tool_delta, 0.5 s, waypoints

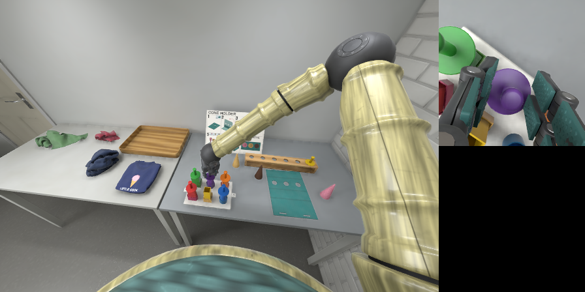R -52 633 503, -8 93 35, 97 0 23, 42. Base. Camera 1569, 0 66 75, 100 0 0

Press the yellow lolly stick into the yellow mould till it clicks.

R518504452499500503507 B500500500
